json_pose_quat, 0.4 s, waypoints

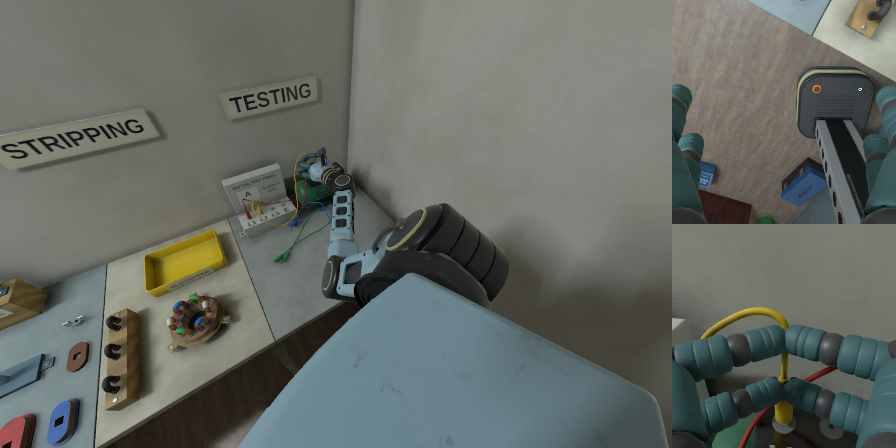R 572 -601 200, 94 -34 -6, -34 -94 4, 0, tips 19 -5 108, 19 6 109, -19 7 108, -19 -8 109. L 474 309 291, 0 0 -100, 0 -100 0, 112, tips 19 66 131, 19 -66 131, -19 -66 131, -19 66 131. Base. Head -57 49. Camera 96 -64 663, 36 -55 -76, -84 -55 0
{"right": {"position": [0.572, -0.601, 0.200], "rotation": [0.132, 0.719, -0.113, 0.673], "gripper": 0.000, "thumb": [0.019, -0.005, 0.108], "index": [0.019, 0.006, 0.109], "middle": [-0.019, 0.007, 0.108], "ring": [-0.019, -0.008, 0.109]}, "left": {"position": [0.474, 0.309, 0.291], "rotation": [0.001, 1.000, 0.000, -0.001], "gripper": 0.112, "thumb": [0.019, 0.066, 0.131], "index": [0.019, -0.066, 0.131], "middle": [-0.019, -0.066, 0.131], "ring": [-0.019, 0.066, 0.131]}, "base": [0.000, 0.000, 0.000], "head": [-0.992, 0.858]}

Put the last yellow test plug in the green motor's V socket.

{"right": {"position": [0.572, -0.602, 0.182], "thumb": [0.019, 0.004, 0.102], "index": [0.019, -0.006, 0.098], "middle": [-0.019, -0.005, 0.098], "ring": [-0.019, 0.005, 0.098]}, "left": {"position": [0.474, 0.310, 0.291]}}
